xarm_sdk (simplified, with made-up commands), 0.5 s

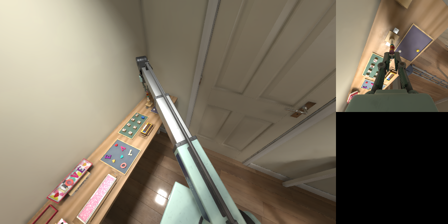R 651 688 1005, 0 0 -100, 54 -84 0, 11. Camera 27 203 1569, 61 28 -74, 42 -91 0
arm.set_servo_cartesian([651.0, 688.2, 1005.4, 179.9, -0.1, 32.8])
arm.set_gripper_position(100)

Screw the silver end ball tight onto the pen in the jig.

arm.set_servo_cartesian([651.0, 688.1, 1000.4, 179.9, -0.1, 32.8])
arm.set_gripper_position(67)
